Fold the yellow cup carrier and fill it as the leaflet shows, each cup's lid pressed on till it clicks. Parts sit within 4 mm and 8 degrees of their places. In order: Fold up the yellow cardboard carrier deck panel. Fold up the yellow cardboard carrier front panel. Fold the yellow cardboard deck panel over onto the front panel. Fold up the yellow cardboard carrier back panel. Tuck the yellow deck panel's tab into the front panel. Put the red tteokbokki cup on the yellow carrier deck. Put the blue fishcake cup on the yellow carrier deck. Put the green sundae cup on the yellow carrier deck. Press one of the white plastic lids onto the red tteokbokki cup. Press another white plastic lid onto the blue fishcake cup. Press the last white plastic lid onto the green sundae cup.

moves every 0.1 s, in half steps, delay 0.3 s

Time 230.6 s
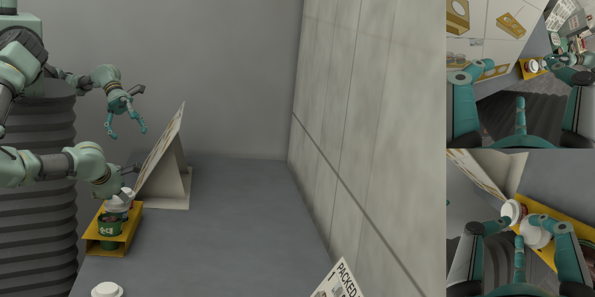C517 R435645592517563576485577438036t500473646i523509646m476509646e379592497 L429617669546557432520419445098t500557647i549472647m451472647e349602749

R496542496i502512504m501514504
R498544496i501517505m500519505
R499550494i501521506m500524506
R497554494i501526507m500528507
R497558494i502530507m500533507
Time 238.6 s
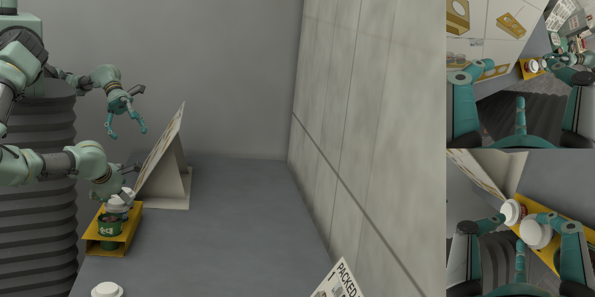C517 R435644592516564575487576437055t500466647i531518647m469518647e380591496 L430617669546557432521419445098t500557647i549472647m451472647e349602749

R498502500t500502499m506498498
hold
hold
hold
hold
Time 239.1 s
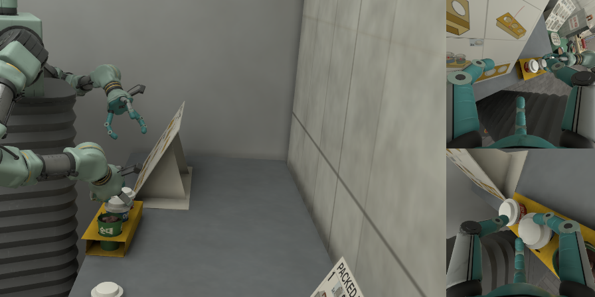C517 R435645592516564575487576437049t500469646i530515646m470514646e380592496 L430617669546557432521419445098t500557647i549472647m451472647e349602749

R498494502
R498490502
R498486502
R498484500
R498486500
Rt500504500i494498499m506498499
Rm505498499
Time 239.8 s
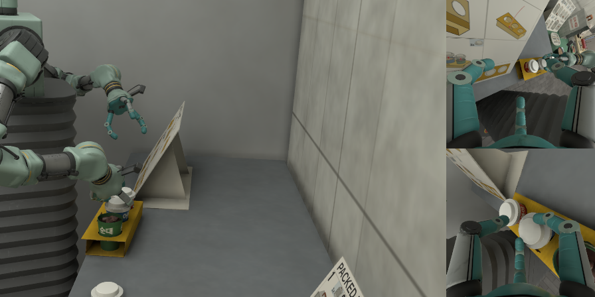C517 R435644592516565575487576437048t500469645i529515646m471515646e380591496 L430617669546557432521419445098t500557647i549472647m451472647e349602749

Rt500504499i496498499m504498499
Rt500504499i496498499m504498499
Rt500498501i502501501m498502502
Rt500494502i505503502m494504502
Rt500483503i516509503m484509503
